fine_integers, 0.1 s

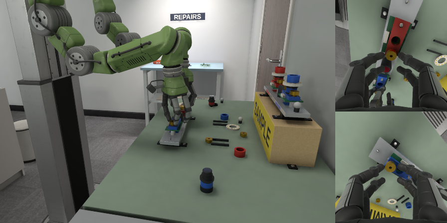R 516 -206 88, 7 6 -100, -62 79 0, 29, tips 18 -23 147, 18 22 147, -18 22 147, -18 -22 146. L 509 -64 88, 3 -12 -99, 96 27 0, 29, tips 19 23 147, 18 -22 147, -18 -22 146, -18 22 146. Base. Camera 647 -929 366, -21 92 -33, 98 21 -2
51561,-20566,8794,-10001,28833,512,2888,1841,-2254,14671,1842,2234,14704,-1842,2192,14659,-1842,-2231,14641,50869,-6382,8831,18399,24272,-1133,2886,1887,2255,14680,1842,-2231,14652,-1842,-2217,14642,-1842,2204,14600,0,0,0

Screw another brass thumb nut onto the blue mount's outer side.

50919,-20067,8816,-17174,25096,1030,2930,1841,-2262,14669,1842,2223,14709,-1842,2215,14667,-1842,-2241,14636,51629,-5912,8759,11438,28081,-716,2911,1888,2264,14678,1842,-2278,14648,-1842,-2164,14637,-1842,2227,14606,-1,0,0
